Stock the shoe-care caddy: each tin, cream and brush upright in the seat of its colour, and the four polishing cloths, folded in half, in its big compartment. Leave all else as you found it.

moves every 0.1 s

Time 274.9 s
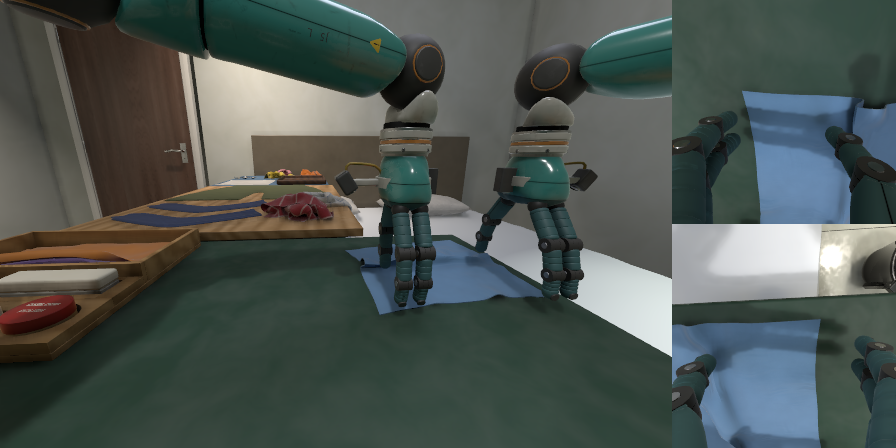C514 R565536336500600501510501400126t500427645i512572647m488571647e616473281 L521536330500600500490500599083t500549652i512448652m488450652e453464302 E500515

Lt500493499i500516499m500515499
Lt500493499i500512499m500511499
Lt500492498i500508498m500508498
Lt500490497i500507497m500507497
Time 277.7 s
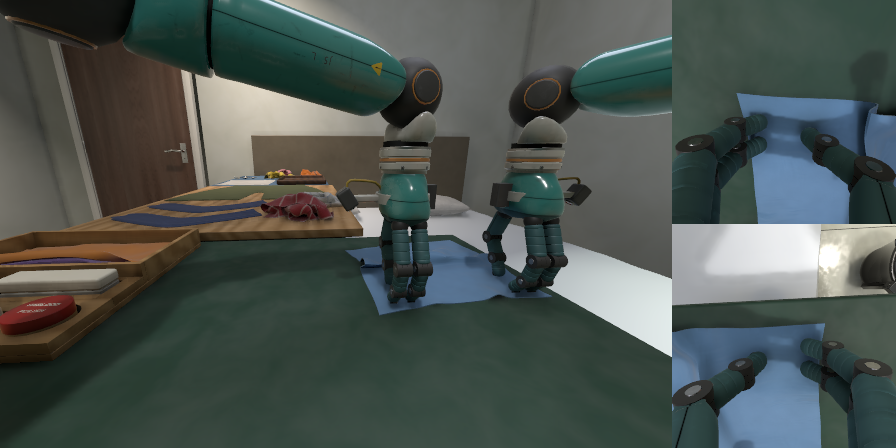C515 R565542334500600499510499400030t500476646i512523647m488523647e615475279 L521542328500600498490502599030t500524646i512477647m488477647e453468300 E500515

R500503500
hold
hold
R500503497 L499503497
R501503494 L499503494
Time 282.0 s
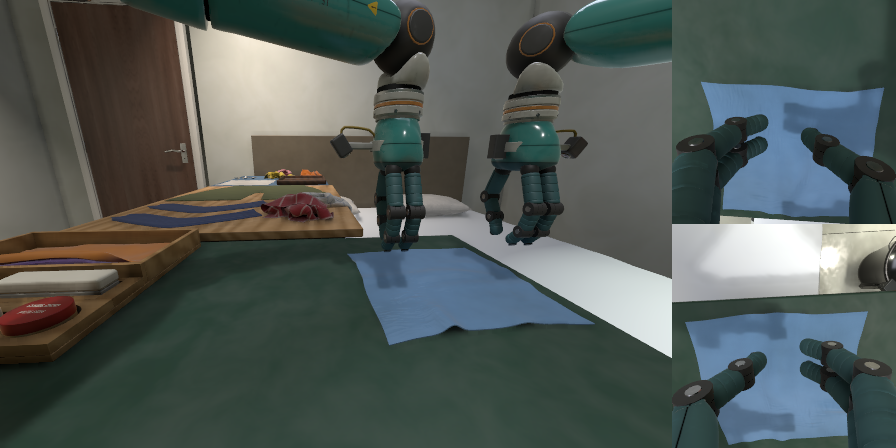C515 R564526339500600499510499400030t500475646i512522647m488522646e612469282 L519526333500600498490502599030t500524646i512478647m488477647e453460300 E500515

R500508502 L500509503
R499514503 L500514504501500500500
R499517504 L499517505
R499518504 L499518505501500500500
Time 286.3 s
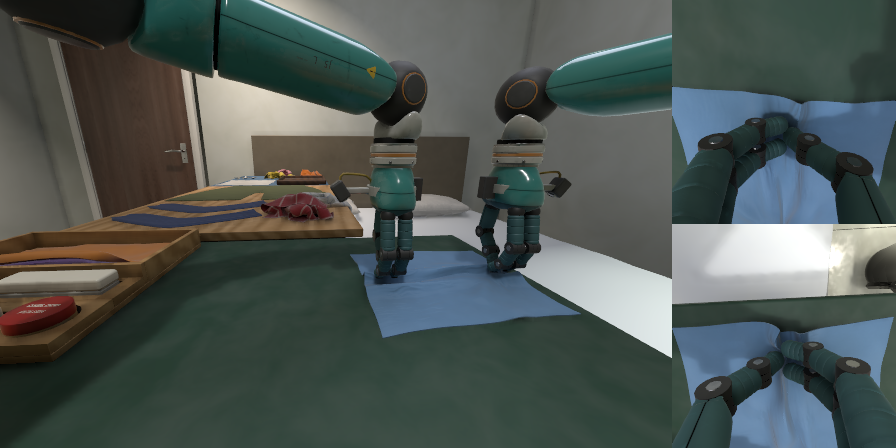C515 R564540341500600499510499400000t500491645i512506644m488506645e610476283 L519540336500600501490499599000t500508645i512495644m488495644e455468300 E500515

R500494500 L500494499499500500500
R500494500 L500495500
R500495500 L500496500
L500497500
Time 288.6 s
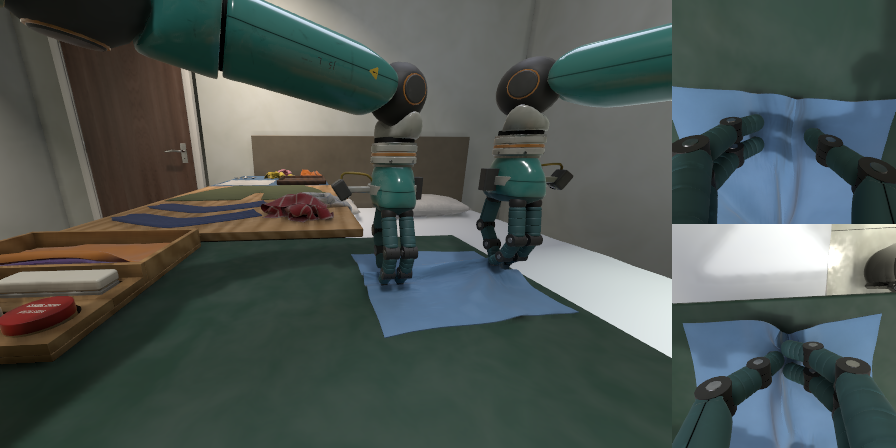C515 R564537341500600499510499400000t500491645i512506644m488506645e610474283 L519540337500600500490500600036t500527646i512474647m488474647e456469300 E500515

L500504501
L500503501
L500504500
L500504500
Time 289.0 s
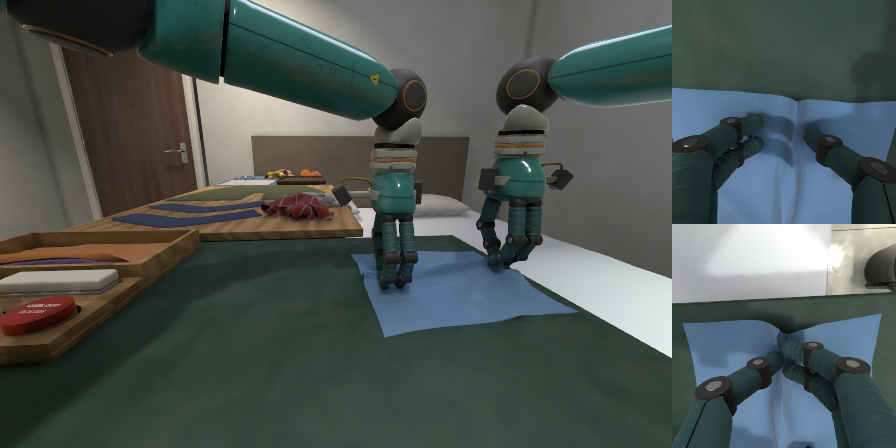C515 R564537341500600499510499400000t500491645i512506644m488506645e610474283 L519542337500600500490500599036t500527646i512474647m488474647e456470300 E500515

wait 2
Li500503500m500503500
Li500509501m500510501
hold
Li500510500m500511500
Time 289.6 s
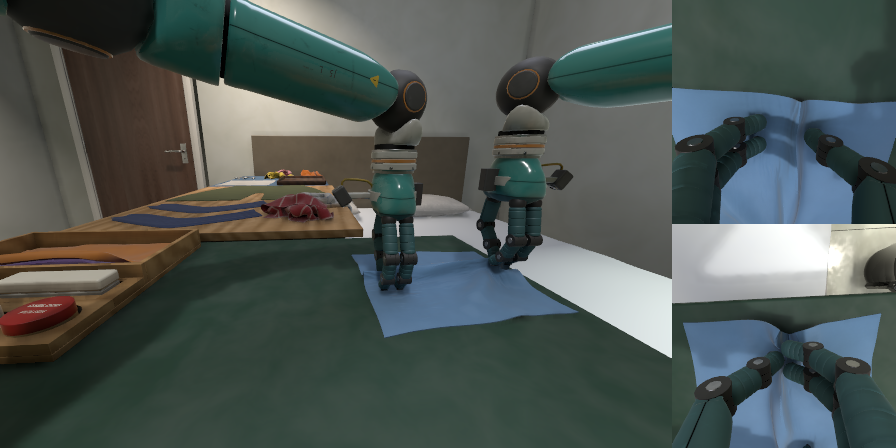C515 R564537341500600499510499400000t500491645i512506644m488506645e610475283 L519542337500600500490500600033t500527646i512477648m488477648e456470300 E500515

Li500512499m500513499
Li500512498m500513498
Li500510498m500514497
Lm500514497
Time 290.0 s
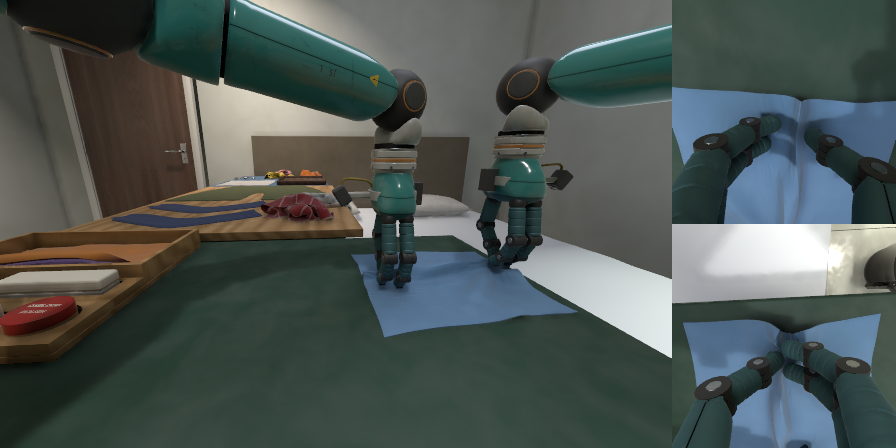C515 R564537341500600499510499400000t500491645i512506644m488506645e610475283 L519542337500600499490501600024t500527646i512491646m488482648e456470300 E500515

hold
hold
hold
L499502500500500500500
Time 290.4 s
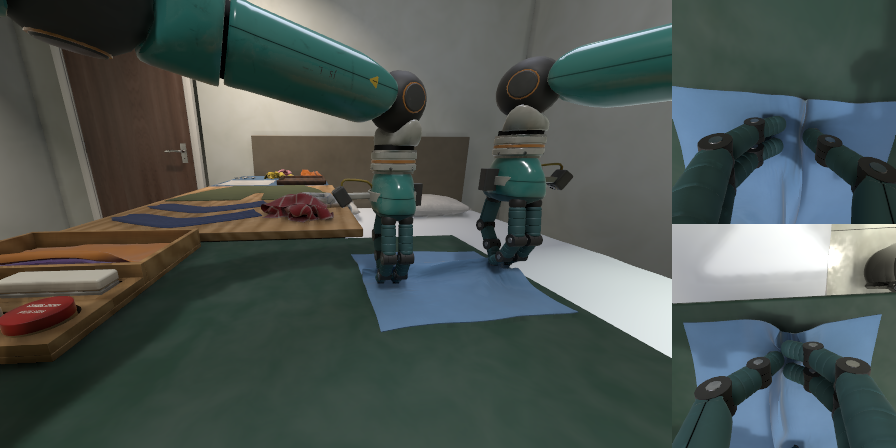C515 R564537341500600499510499400000t500491645i512506644m488506645e610474283 L519542337500600500490500600016t500526645i512494645m488493646e456470300 E500515

hold
hold
L499500501
L499498502
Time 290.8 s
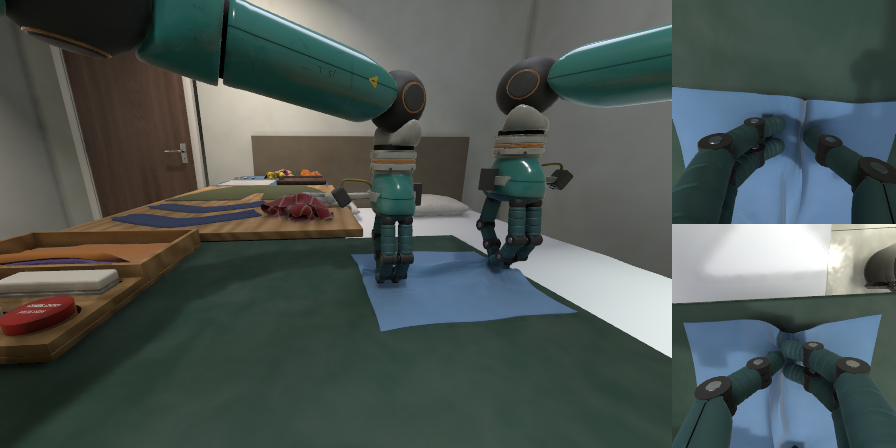C515 R564537341500600499510499400000t500491645i512506644m488506645e610474283 L519542337500600500490500600016t500526645i512494645m488494646e456470300 E500515

L500497502
L500497502
L500497502
L500498504501500500500
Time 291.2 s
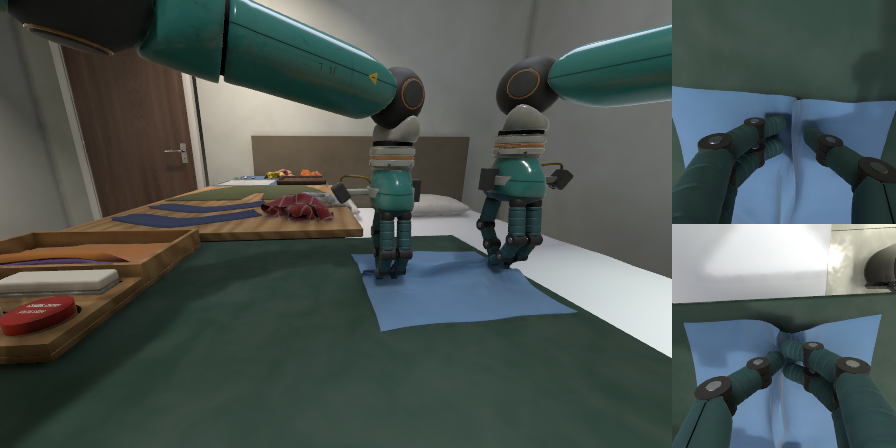C515 R564537341500600499510499400000t500491645i512506644m488506645e610474283 L519541338500600500490500600016t500527645i512494645m488494646e456469300 E500515

L500499505
L500500504501500500500
L500499502501500500500
L500500501
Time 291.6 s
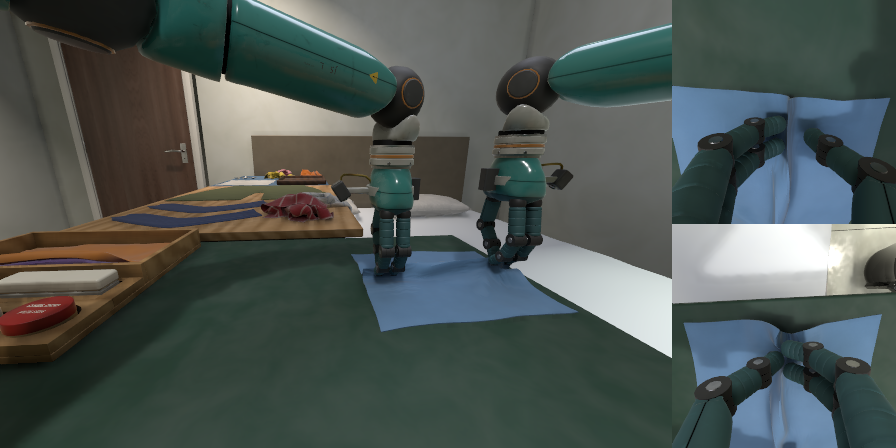C515 R564537341500600499510499400000t500491645i512506644m488506645e610474283 L519541340500600502490498600016t500527645i512494645m488494646e457469300 E500515

hold
hold
Lt500497500i500495501m500495501
Lt500489500i500490500m500491500
Li500489501m500489501
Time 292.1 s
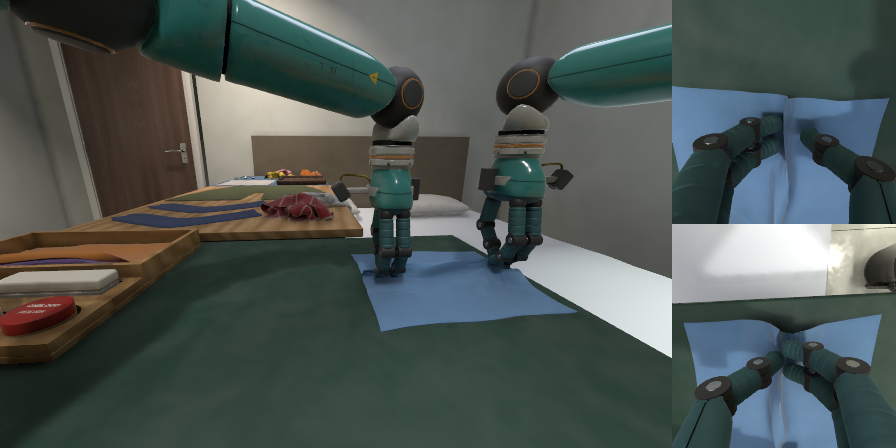C515 R564537341500600499510499400000t500491645i512506644m488506645e610474283 L519541340500600502490498599016t500521646i512488646m488488646e457469300 E500515

Li500488501m500489501
Li500487502m500487501
Li500487501m500487501
Li500487500m500487500
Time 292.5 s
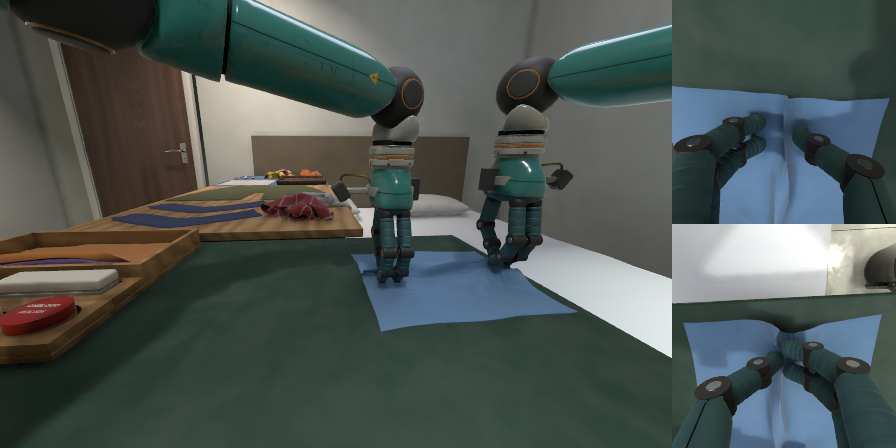C515 R564537341500600499510499400000t500491645i512506644m488506645e610474283 L519541340500600502490498599023t500516645i512475647m488476647e457469300 E500515

Li500487500m500487500
Li500487499m500487499
hold
hold
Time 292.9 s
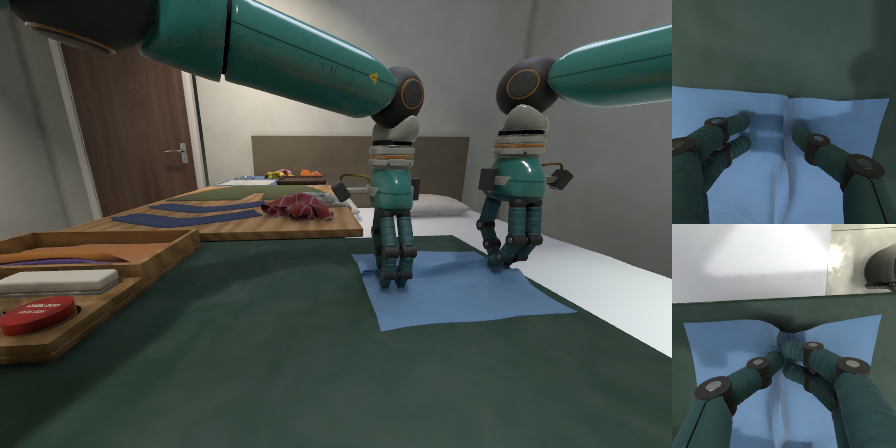C515 R564537341500600499510499400000t500491645i512506644m488506645e610474283 L519541340500600502490498599039t500516646i512460646m488461647e457469300 E500515

Li500498500
Lm500499500
L500501500
L500502500
L500503500
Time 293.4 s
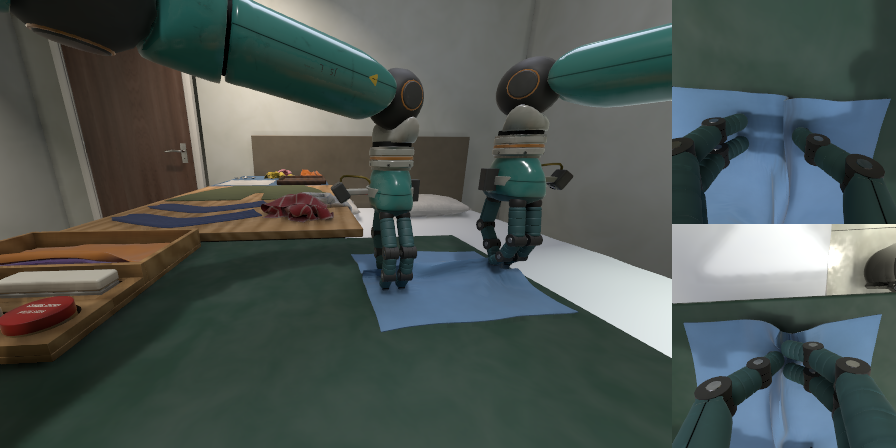C515 R564537341500600499510499400000t500491645i512506644m488506645e610474283 L519541340500600502490498599040t500516646i512459647m488459646e457469300 E500515

L500503501
L500503501
L500503500
hold
L500502500
hold
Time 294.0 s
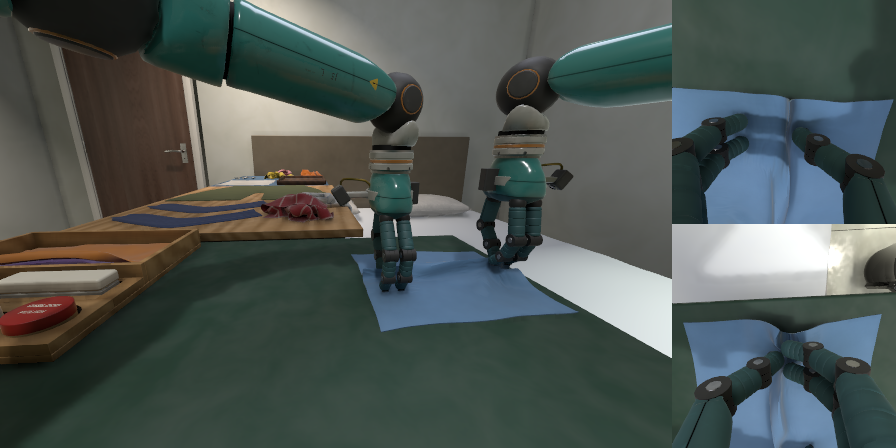C515 R564537341500600499510499400000t500491645i512506644m488506645e610474283 L519542340500600501490499599040t500516646i512459646m488459646e457470299 E500515

hold
Li500513501m500513501
Li500510502m500510502
Li500510502m500511502
Li500512501m500512501
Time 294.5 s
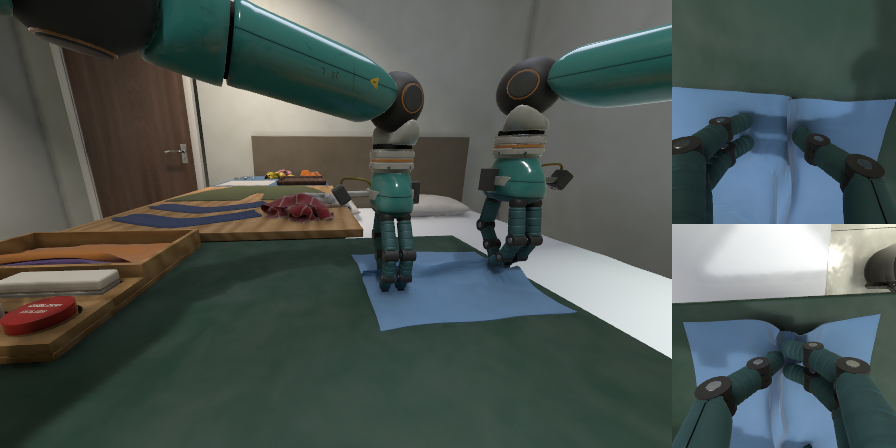C515 R564537341500600499510499400000t500491645i512506644m488506645e610475283 L519542340500600501490499600035t500516646i512464648m488464649e458470300 E500515

Li500513500m500514500
Li500514499m500515499
Li500514499m500515499
Li500514499m500515499
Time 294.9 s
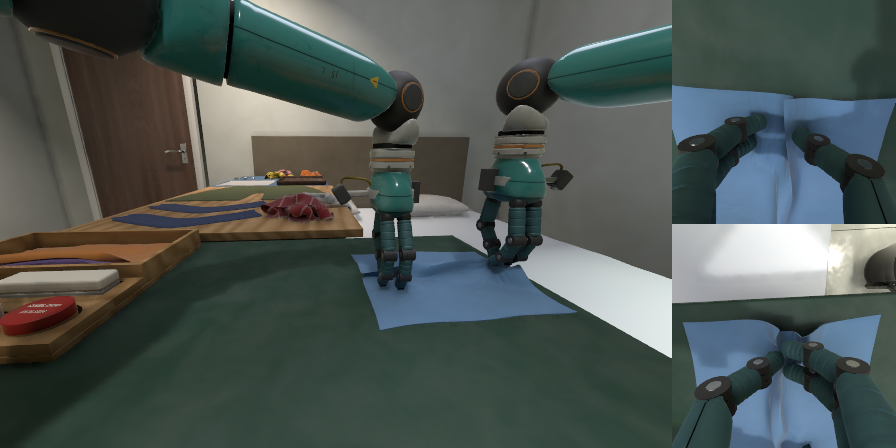C515 R564537341500600499510499400000t500491645i512506644m488506645e610475283 L519542340500600500491500600028t500516646i512476648m488466649e458470300 E500515

Li500513498m500516498
Li500513498
Li500510498m500516498
Lm500516498
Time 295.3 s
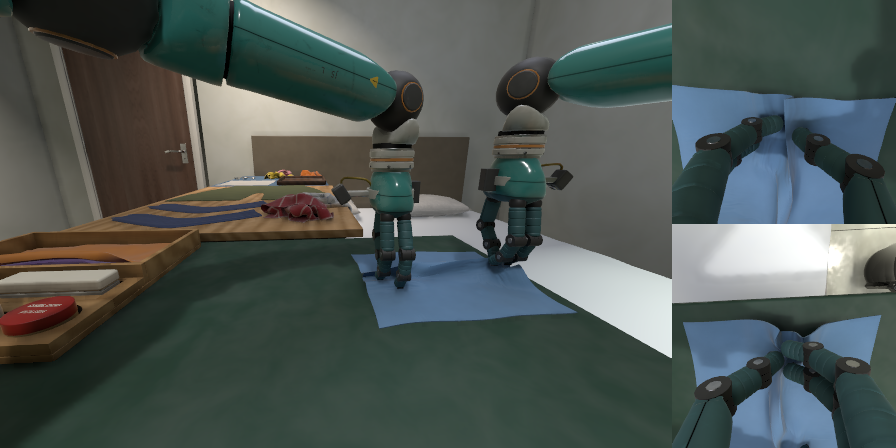C515 R564537341500600499510499400000t500491645i512506644m488506645e610475283 L519542340501600500491500600018t500516646i512492646m488470649e457470300 E500515

hold
L498503504m500515498
L498502504m500515498
Lm500515497
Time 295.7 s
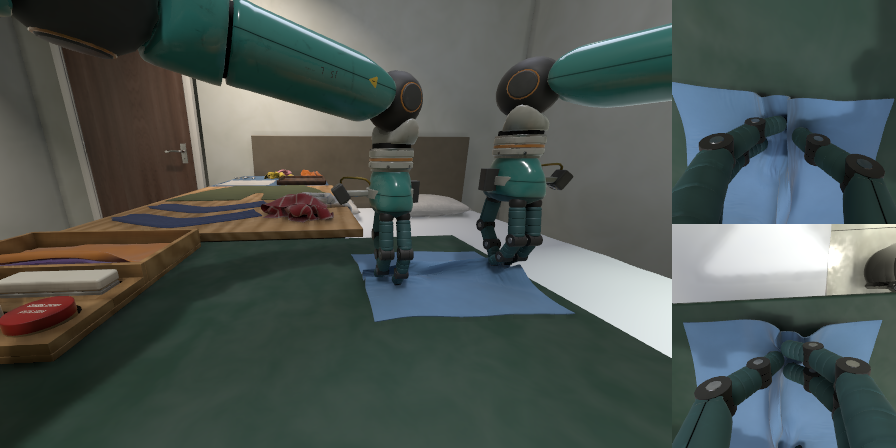C515 R564537341500600499510499400000t500491645i512506644m488506645e610474283 L519542340500600501490499600013t500516645i512494646m488477649e457470300 E500515

Lm500515497
Lm500513497
hold
hold
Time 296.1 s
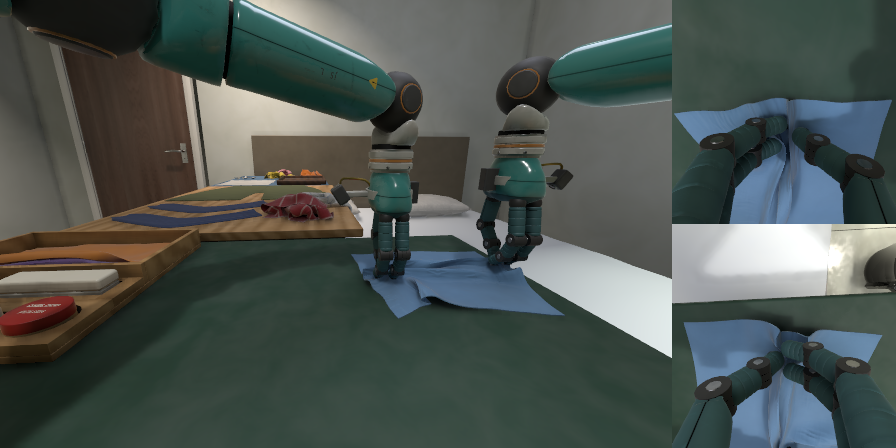C515 R564537341500600499510499400000t500492645i512506644m488506645e610474283 L519542340500600501490499600006t500516645i512495645m488491646e457470299 E500515

hold
hold
Lt500495500m500504498
Lt500491499
hold
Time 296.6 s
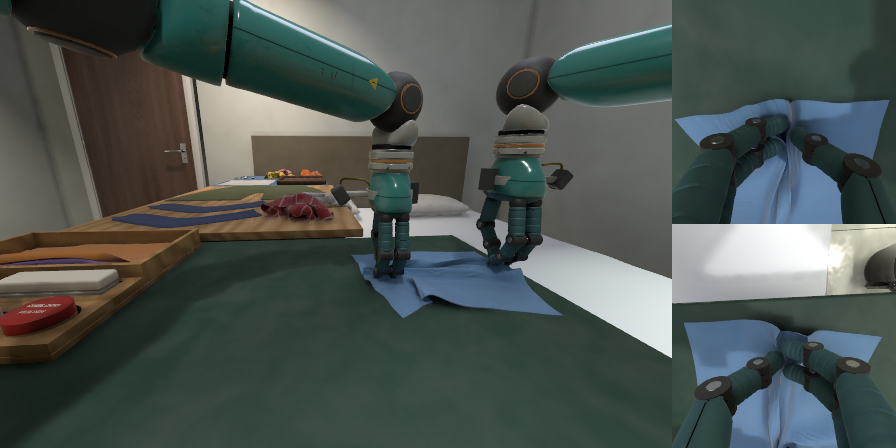C515 R564537341500600499510499400000t500492645i512506644m488506645e610474283 L519542340500600502490498599002t500513646i512495645m488493645e457470299 E500515

hold
hold
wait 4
L500497499
L500494499499500500500
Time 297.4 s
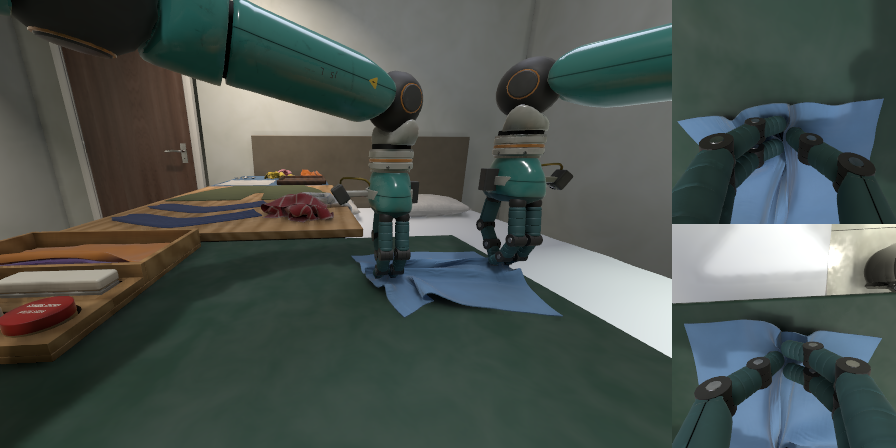C515 R564537341500600499510499400000t500492645i512506644m488506645e610474283 L519542340500600502490498599000t500510645i512494646m488493645e457470299 E500515

L501492499
L501492499499500500500
L501492499
L500494500
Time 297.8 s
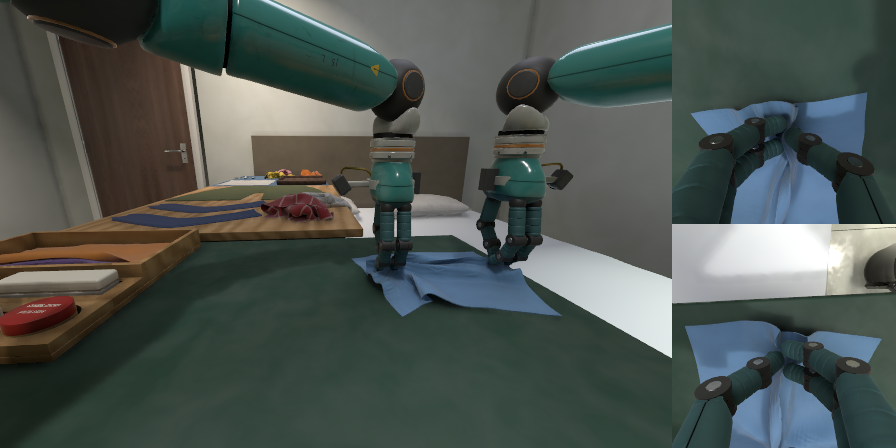C515 R564537341500600499510499400000t500492645i512506644m488506645e610474283 L519538340500600500490500600000t500509645i512494646m488494645e457468299 E500515

L500496500
hold
L500500500
hold
Rt500488500i500511502m500510502
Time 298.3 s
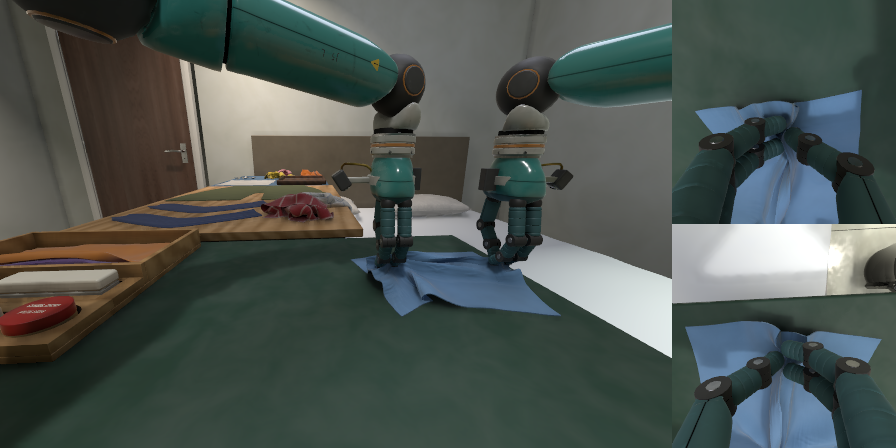C515 R564537341500600499510499400000t500492645i512506644m488506645e610474283 L519537340500600500490500600000t500509645i512494646m488494645e457467299 E500515

Rt500487500m500512501
Rt500486500i500512501m500512501
Ri500511501m500511501
Rm500507501
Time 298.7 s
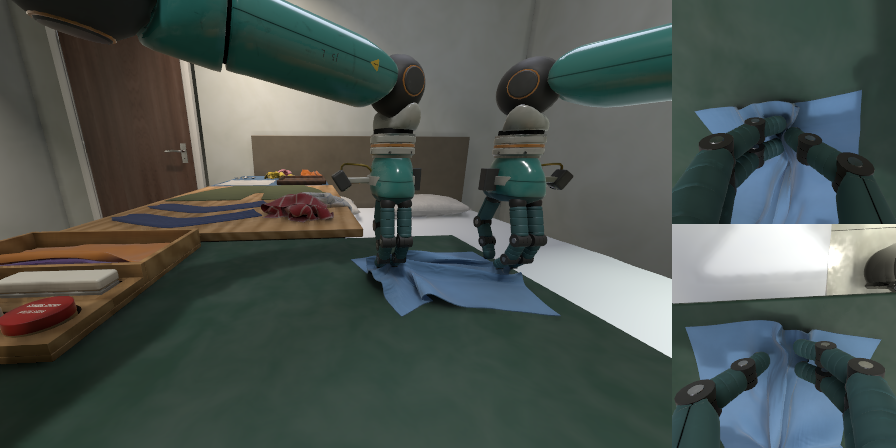C515 R564537341500600499510499400024t500477645i512518646m488518646e610474283 L519537340500600500490500600000t500509645i512494646m488494645e457467299 E500515

hold
Ri500502500
hold
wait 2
R499504500
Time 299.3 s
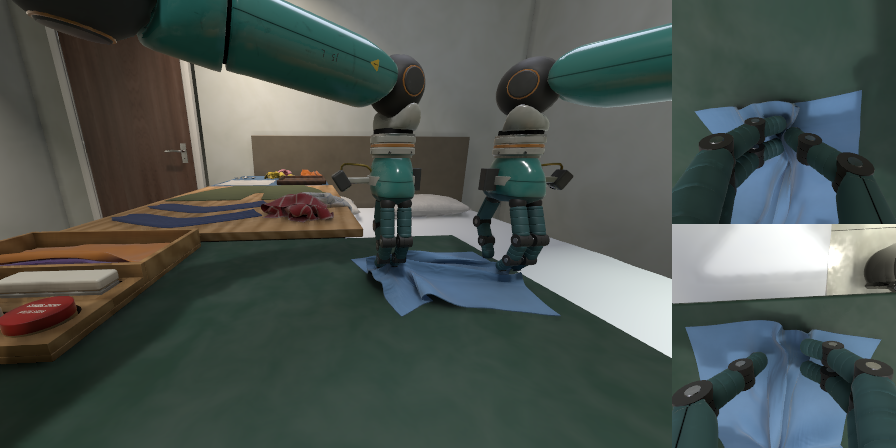C515 R564537341500600499510499400029t500476645i512523647m488522647e610474283 L519537340500600500490500600000t500509645i512494646m488494645e457467299 E500515

R497507499
R498509499499500500500
R499508499
R499508499
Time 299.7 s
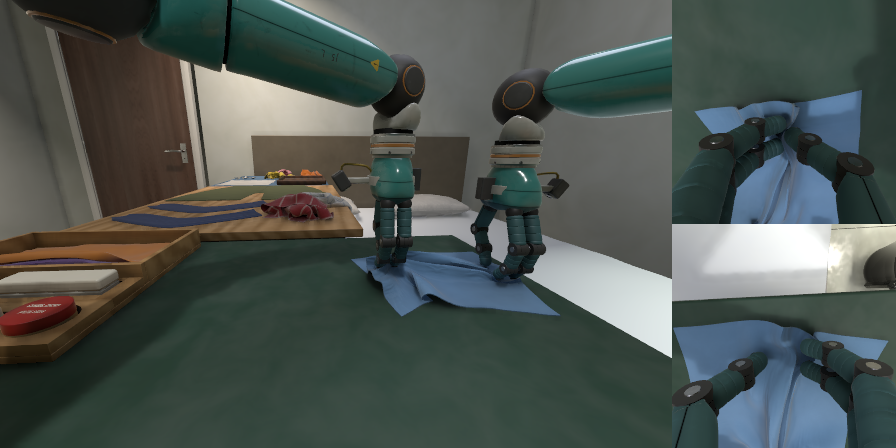C515 R563540340500600498510498400029t500476645i512523647m488522647e610476283 L519537340500600500490500600000t500509645i512494646m488494645e457467299 E500515

R499507500e499499501
hold
hold
hold
Rt500513500i500490500m500490500
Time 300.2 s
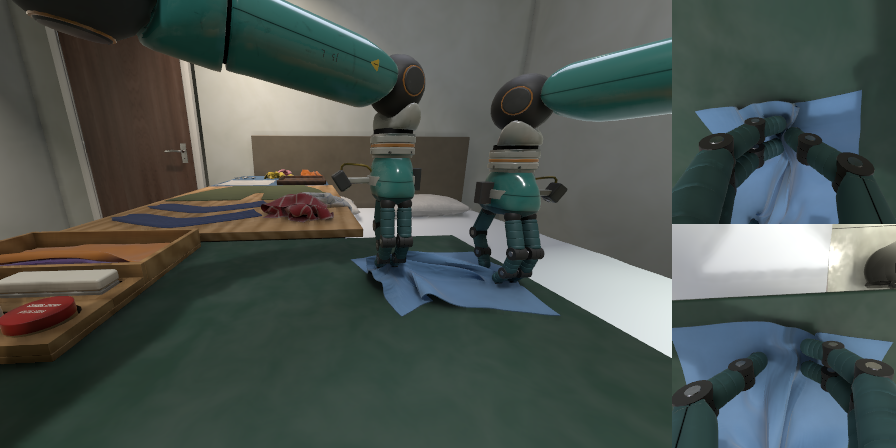C515 R563542340500600498510498400030t500476645i512523646m488523647e610476283 L519537340500600500490500600000t500509645i512494646m488494645e457467300 E500515

hold
Rt500514499i500490500m500489500
Rt500508499i500489499m500488498
hold
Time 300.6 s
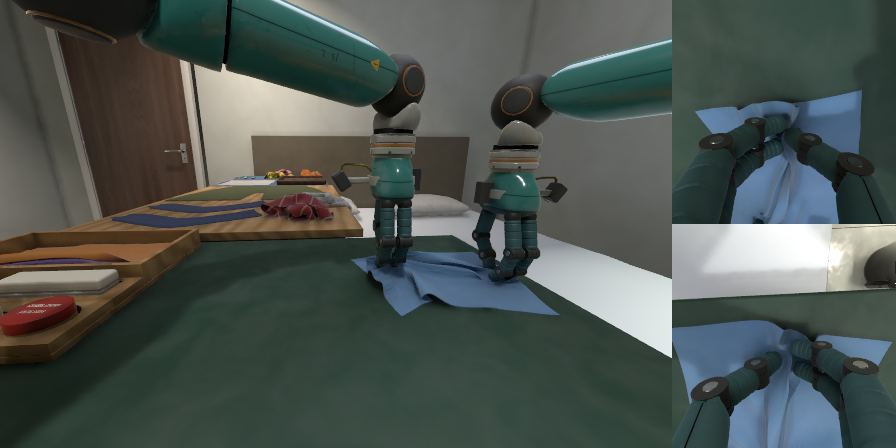C515 R563542340500600498510498401008t500490645i512514647m488516647e610476283 L519537340500600500490500600000t500509645i512494646m488494645e457467300 E500515

hold
hold
hold
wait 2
R500496500 L500498500
